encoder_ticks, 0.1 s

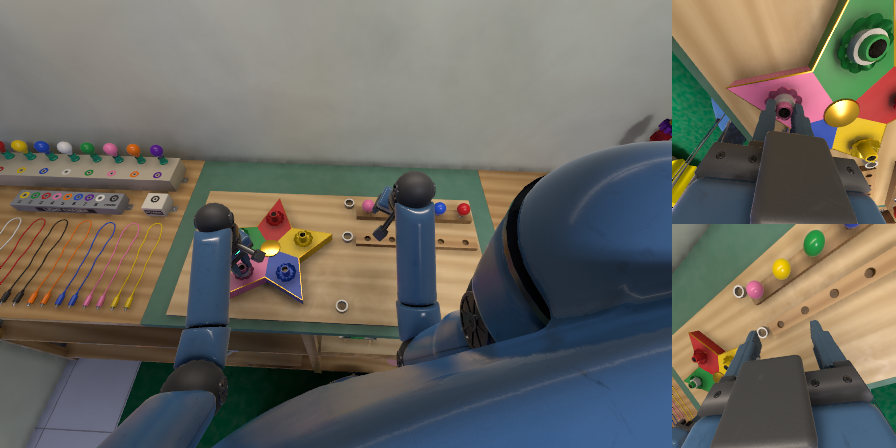R joints 26 -1 128 0 -103 28, 439 -389 961, 37 -17 -91, -77 -60 -20, 72. L joints -24 24 78 0 -102 50, 540 13 862, 0 0 -100, 44 -90 0, 25. Torso joints 701. Base. Camera 93 -34 1618, 49 -27 -83, -48 -88 0
2342,2038,3501,2051,877,2370,72,1777,2326,2937,2047,884,2614,25,701,0,0,2048

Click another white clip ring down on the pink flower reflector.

2341,2041,3497,2050,878,2371,72,1779,2326,2910,2047,909,2613,25,700,0,0,2048
